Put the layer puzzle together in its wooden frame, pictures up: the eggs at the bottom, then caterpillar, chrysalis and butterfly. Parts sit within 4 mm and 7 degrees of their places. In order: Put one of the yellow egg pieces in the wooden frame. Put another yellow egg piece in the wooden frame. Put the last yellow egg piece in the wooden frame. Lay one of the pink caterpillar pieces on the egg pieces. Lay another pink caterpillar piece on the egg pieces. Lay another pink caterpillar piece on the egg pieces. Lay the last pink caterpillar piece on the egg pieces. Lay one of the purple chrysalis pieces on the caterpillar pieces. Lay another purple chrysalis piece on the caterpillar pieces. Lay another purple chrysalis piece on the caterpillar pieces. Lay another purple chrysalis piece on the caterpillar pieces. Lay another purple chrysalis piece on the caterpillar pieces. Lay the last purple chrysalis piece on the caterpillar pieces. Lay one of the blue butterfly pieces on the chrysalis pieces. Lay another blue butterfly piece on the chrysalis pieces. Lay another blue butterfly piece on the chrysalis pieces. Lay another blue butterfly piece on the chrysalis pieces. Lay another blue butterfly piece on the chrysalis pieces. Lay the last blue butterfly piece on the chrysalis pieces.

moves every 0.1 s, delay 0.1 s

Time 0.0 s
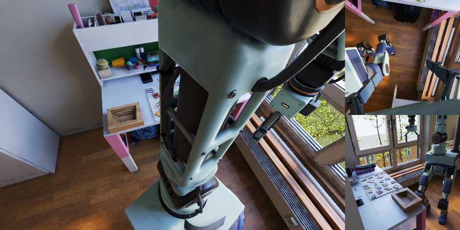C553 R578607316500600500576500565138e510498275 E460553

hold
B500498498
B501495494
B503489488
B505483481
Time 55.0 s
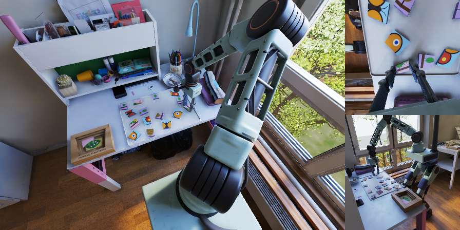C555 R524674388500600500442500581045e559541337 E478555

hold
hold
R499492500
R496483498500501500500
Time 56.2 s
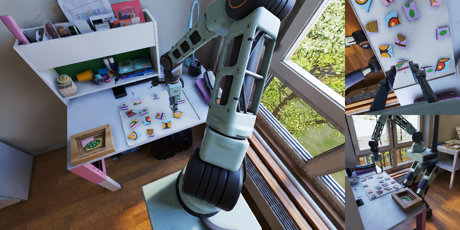C555 R502660377503600497471504596045e540527334 E478555

R450500474498521499500e466498503
R450500475498521499500e467499502
R450500474497522500500e467500502
R451500475497521500500e469501501
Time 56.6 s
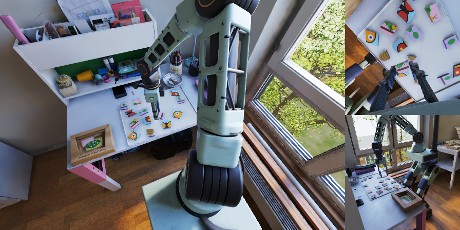C555 R477660364503600492506508600045e525526335 E478555

R450500475497521500500
R449500474497521501500
R449500474497521501500
R451500474498521501500
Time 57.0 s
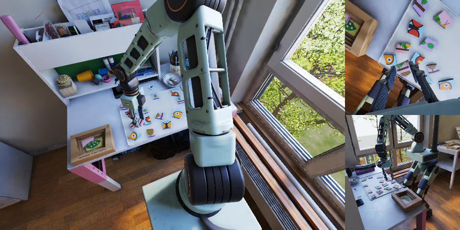C555 R456660353500599487537512592045e510527335 E478555

R450500475498521501500
R451500475497521501500
R451500475497521502500
R449500474498521502500
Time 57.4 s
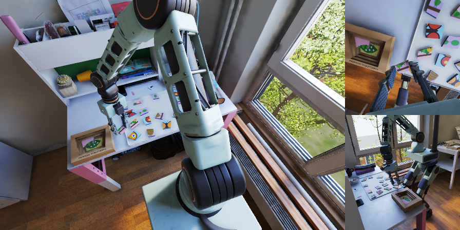C555 R434660342495599484564516575045e496529333 E478555

R449500474498521502500
R451500475498520502500e473506489
R454502477498520502500
R459504479499518502500
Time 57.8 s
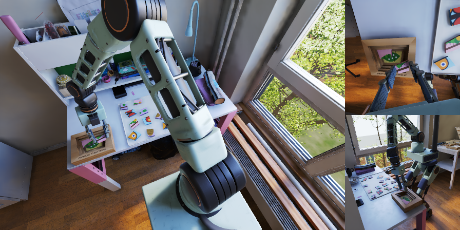C555 R412660330487598483584520551045e483531328 E478555

R469503485499513502500
R481501491499508502500
R492500496
hold
